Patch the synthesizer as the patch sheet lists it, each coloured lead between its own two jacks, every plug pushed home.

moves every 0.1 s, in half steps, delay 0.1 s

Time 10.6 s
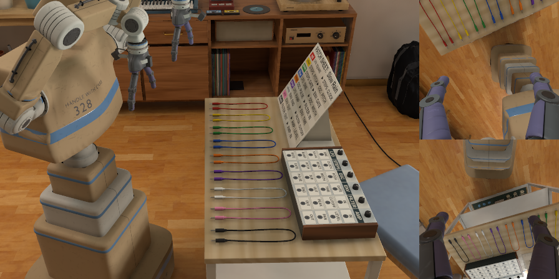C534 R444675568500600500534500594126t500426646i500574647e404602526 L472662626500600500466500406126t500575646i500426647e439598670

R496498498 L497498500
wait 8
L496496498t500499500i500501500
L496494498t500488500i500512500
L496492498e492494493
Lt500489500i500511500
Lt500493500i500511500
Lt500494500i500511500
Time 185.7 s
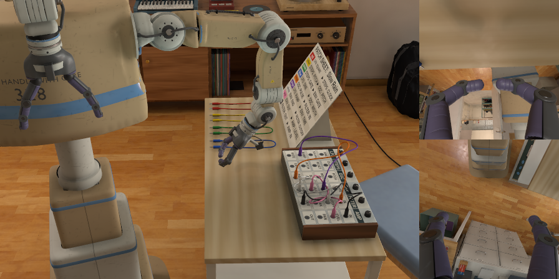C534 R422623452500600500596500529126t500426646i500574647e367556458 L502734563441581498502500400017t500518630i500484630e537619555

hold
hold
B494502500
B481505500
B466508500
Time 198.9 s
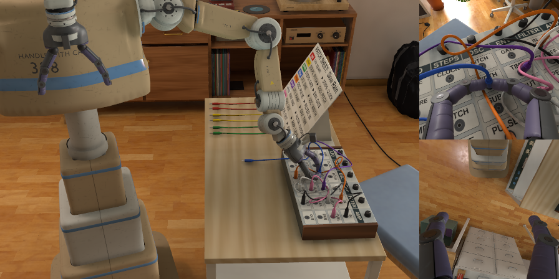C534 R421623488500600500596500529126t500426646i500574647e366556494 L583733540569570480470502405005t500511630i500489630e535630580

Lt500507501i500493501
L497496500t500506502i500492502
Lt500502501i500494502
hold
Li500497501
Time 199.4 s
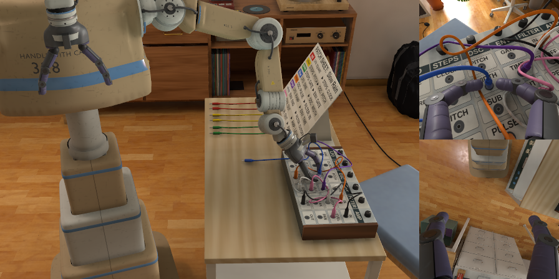C534 R421623488500600500596500529126t500426646i500574647e366556494 L583733540569570480470502405019t500518630i500482631e535630580

hold
hold
L500496503i500500501
hold
Li500501500
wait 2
L497474502t500513501i500486499
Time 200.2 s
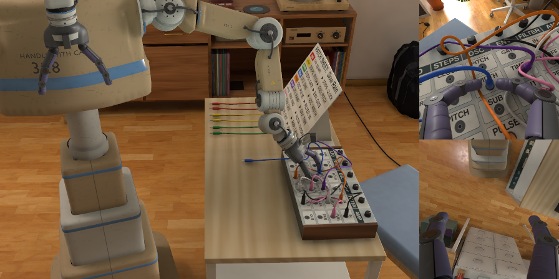C534 R420623488500600500596500529126t500426646i500574647e366556494 L583733540569570480470502405019t500518630i500482631e535630580

L497452502500500503500t500516501i500479501
L497438500501500504500i500482501
L496434501502502506500i500493501
L489430506502502509500t500503500
L477434516506502513500t500501500i500502500
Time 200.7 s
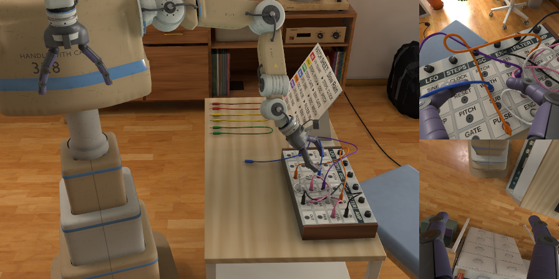C534 R421623488500600500596500529126t500426646i500574647e365556494 L582720541566572480469502405052t500533631i500465632e537620585

L449442536509502521500
L420454554512502531500i500502500
L403462565513502538500i500501500e479436547
L394472572515504542500e475446548
L391482575517504543500e476454537
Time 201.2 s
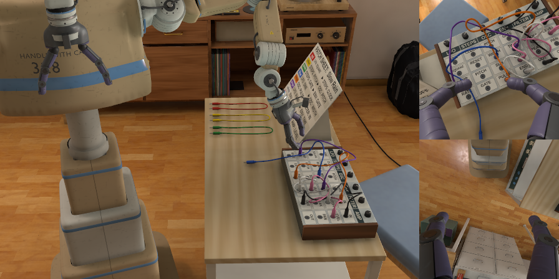C534 R420623488500600500596500529126t500426646i500574647e366556494 L561707555542590487466502406050t500534631i500467632e532599600

L392492573517504543500t500494499i500506499
L395510571518504545500t500488499i500512499
L400530567519504549500
L415562557518504552500t500492499i500512499
L437588543519504549500i500506500
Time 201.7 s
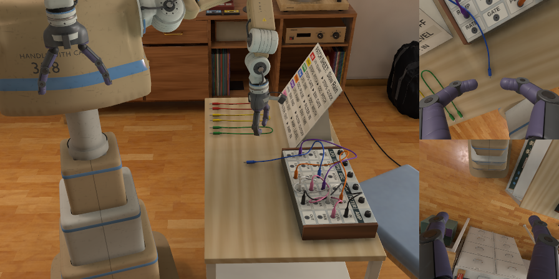C534 R420623488500600500596500529126t500426646i500574647e366556494 L534714573501600501461502408027t500522630i500478631e531596601

L455592531517504543500i500505500
L471580521512502534500
L478560515509502524500t500498500
L485536510507502515500t500497500
L491516505t500500499i500503499
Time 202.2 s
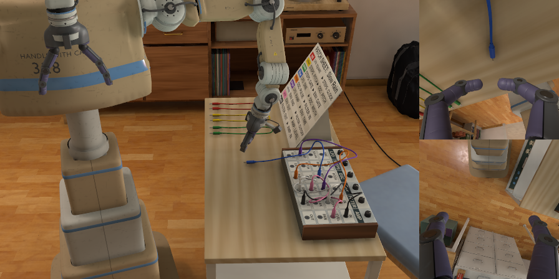C534 R421623488500600500596500529126t500426646i500574647e365556494 L525733578472595513459500409020t500519630i500483631e536614590

Lt500496498i500509496
Lt500499500i500503499
Lt500498501i500498501
L500498500500500500500i500495502
L506506495502498506500
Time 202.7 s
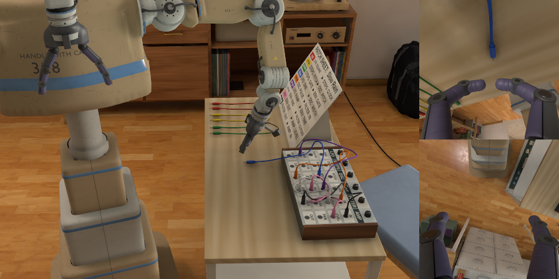C534 R420623488500600500596500529126t500426646i500574647e366556494 L525734579472595513458500409015t500517630i500485630e536615589

L512516490506494513500
L519526485508490519500
L523534481509490521500
L516536485507492515500
L505534493503496507500
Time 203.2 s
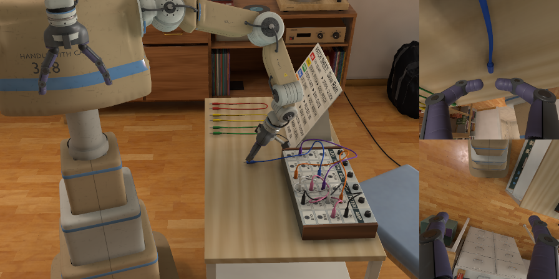C534 R421623488500600500596500529126t500426646i500574647e366556494 L530742575456588516465500406016t500517630i500484630e535631578

L500528500
L498518501
L498508501
hold
hold
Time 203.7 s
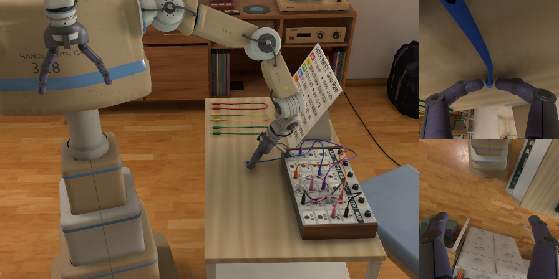C534 R421623488500600500596500529126t500426646i500574647e365556494 L530747574455588516466500406016t500517630i500484630e534636574

Lt500494500i500505500
hold
Li500505500
Lt500499500i500502500
Lt500495496i500511494
Lt500488491i500521485
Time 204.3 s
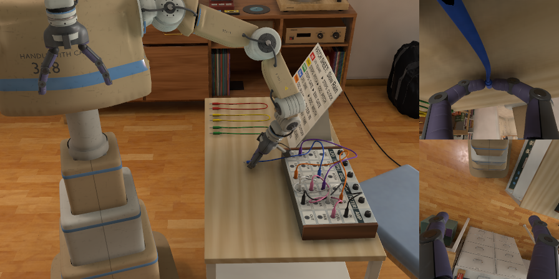C534 R421623488500600500596500529126t500426646i500574647e365556494 L530747574455588516466500406008t500512630i500487631e534636575

Lt500483486i500527477
Lt500483487i500526479
Lt500482487i500528479
hold
hold
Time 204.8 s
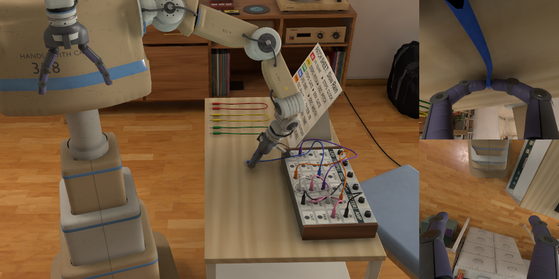C534 R421623488500600500596500529126t500426646i500574647e365556494 L530747574455588516466500406005t500511629i500489630e534636575

L497476502501496492500i500528478
L501456502499492483500
L518438501499490473500
L538426500498486466500
L560418498497482458500
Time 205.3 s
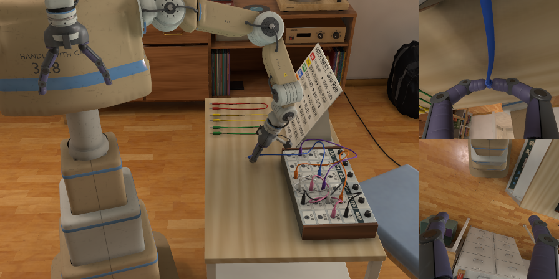C534 R420623488500600500596500529126t500426646i500574647e365556494 L534737574468594514472505404005t500511629i500489630e537620586

L577414497498480453500
L581418499497482451500
L584422499498482450500
L583438498497480451500e489468524
L580454497497480451500e494492515
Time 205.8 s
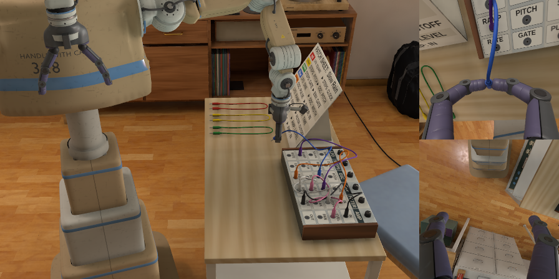C534 R420623488500600500596500529126t500426646i500574647e366556494 L557716573511599510493511401005t500511629i500489630e534602596

L577470497498480450500
L580480497498480450500
L577492497498482450500
L577500497498482450500
L567508497499482454500
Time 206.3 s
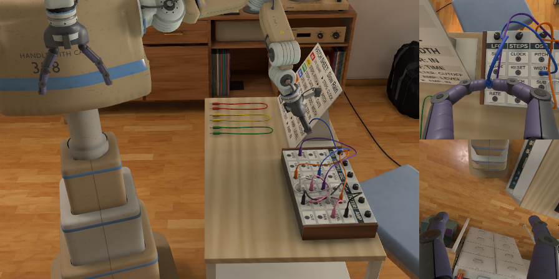C534 R421623488500600500596500529126t500426646i500574647e365556494 L580711572551585514515506401005t500511629i500489630e535606594

L557516498499484460500
L538536500500490472500
L521554501500496484500
L507552499499498493500
L498538501500500497500
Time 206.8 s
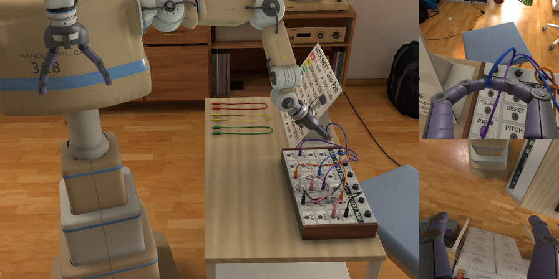C534 R421623488500600500596500529126t500426646i500574647e365555494 L593719572570569519527500404005t500511629i500489630e537620585

L494520502
hold
hold
hold
L494506499499500506500
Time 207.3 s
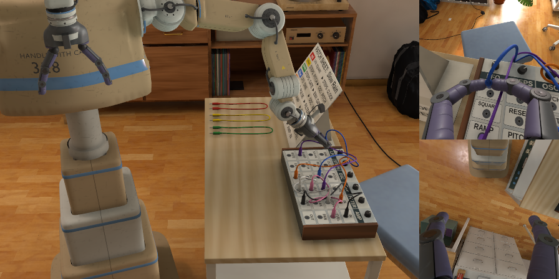C534 R420623488500600500596500529126t500426646i500574647e365555494 L593723572570569519526500404005t500511629i500489630e537622584

L489514499498500514500
L488518497498500514500
L490520498498500510500
L494518499499500506500
L496512501
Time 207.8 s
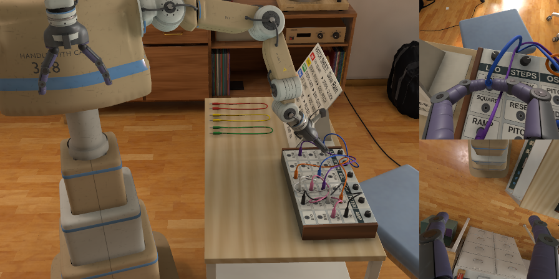C534 R421623488500600500596500529126t500426646i500574647e365555494 L591729571563575519526502404005t500511629i500489630e536624582

L497508502
L496506501
L497504500
hold
hold
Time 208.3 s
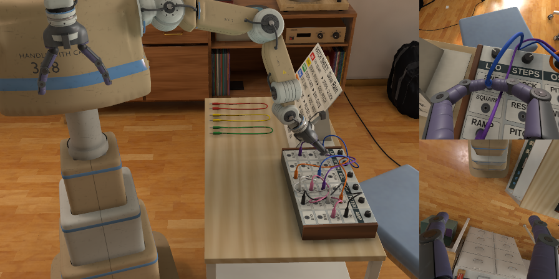C534 R420623488500600500596500529126t500426646i500574647e366556494 L591730571563575519527502404005t500511629i500489630e536625582

hold
L497508500
L497512500
L497510500
L496512501
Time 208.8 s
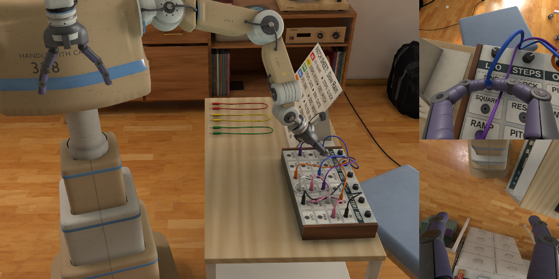C534 R420623488500600500596500529126t500426646i500574647e366556494 L591731571563575519527502404005t500511629i500489630e536626581

L496514501
L497516500
L497518500
L496516501
L496512501
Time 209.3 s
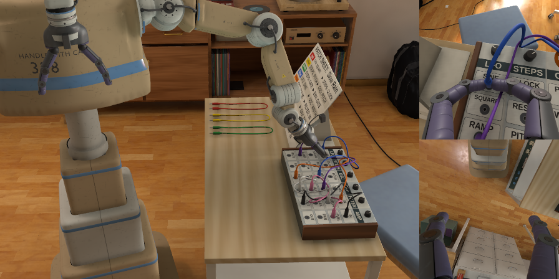C534 R420623488500600500596500529126t500426646i500574647e366556494 L591734571563575519527502404005t500511629i500489630e536628580

L498512501
L498512501
L497512502
L498512501
hold
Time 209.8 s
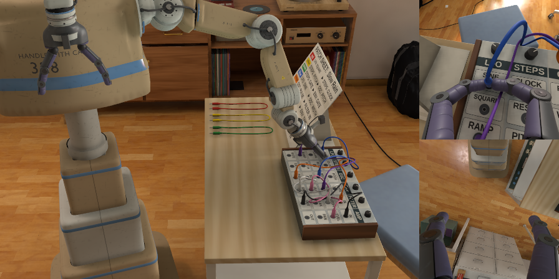C534 R420623488500600500596500529126t500426646i500574647e366556494 L591735571563575519527502404005t500511629i500489630e536629580

hold
L498502501t500483489i500526481
L498498501t500492495i500515491
L498496501t500502499i500500498
Lt500506501i500494500
L498494501t500507502i500493501
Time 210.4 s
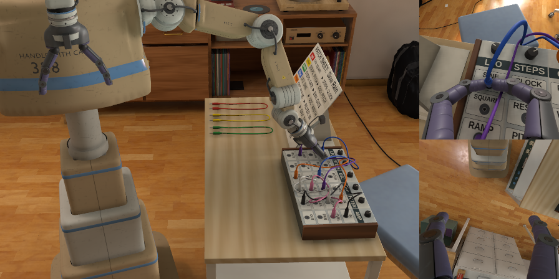C534 R421623488500600500596500529126t500426646i500574647e366556494 L591734571563576519526502404006t500512628i500489629e536629580

L497490500t500507502i500493502
L498472501i500497501
L499456506t500494500i500505500
L499458506i500505500
L498470501i500505500
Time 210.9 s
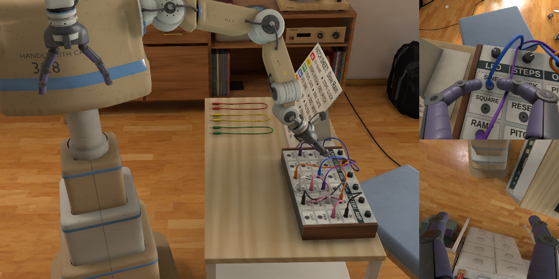C534 R421623488500600500596500529126t500426646i500574647e365555494 L591729572563575519526502404015t500516630i500484631e537623583

Lt500496500i500505500
Li500505500
Lt500497500i500505500
Lt500497500i500505500
L497500502t500496500i500505500
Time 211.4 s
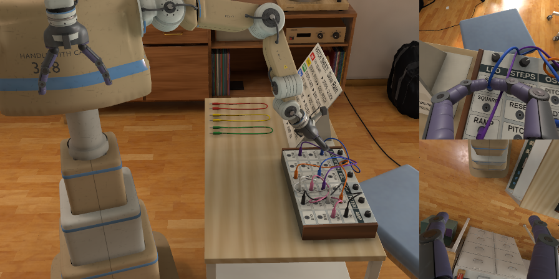C534 R421623488500600500596500529126t500426646i500574647e365555494 L591726571563575519526502404001t500509630i500491631e537622584

L497502502t500496500i500506500
L497504502t500500499i500501499
L498508501t500492494i500513491
L498512501t500485489i500523482
L496512501t500480485i500530475
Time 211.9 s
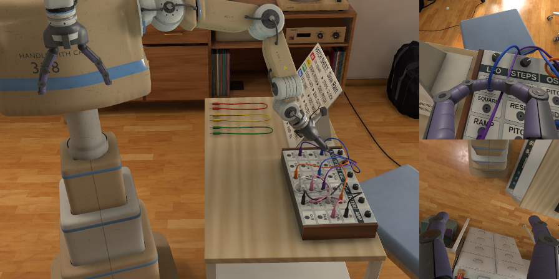C534 R420623488500600500596500529126t500426646i500574647e366556494 L591727572563575519527502404000t500508629i500493630e537623583

L494512502
L493514501i500528477
L493514501t500482488i500527479
L493516501t500485490i500524482
L493518501t500487492i500522485
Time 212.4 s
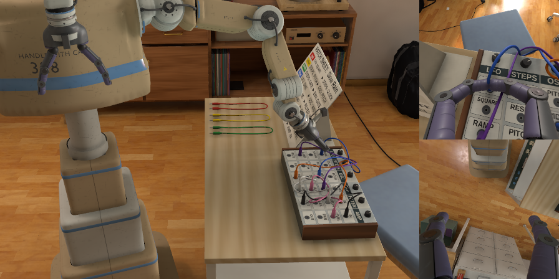C534 R420623488500600500596500529126t500426646i500574647e366556494 L592728572564575519527501404000t500507628i500494629e536624583

Lt500489494i500518489
L492518499t500491496i500515492
Lt500493498i500511495
Lt500496500i500508498
Lt500497500i500506499
hold
L493506501t500500501i500502500
L492498499t500505502i500495501
L493498501t500509502i500491501
Lt500509502i500490501
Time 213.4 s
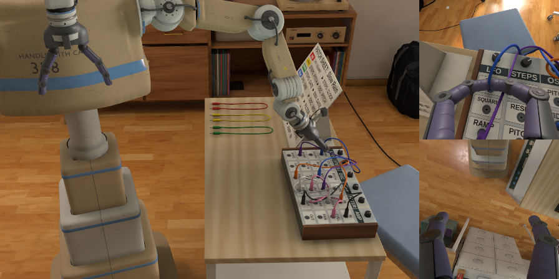C534 R421623488500600500596500529126t500426646i500574647e366556494 L591728572563576519526502404003t500510629i500491630e537623583

hold
Lt500502500
L497494500i500499500
hold
hold
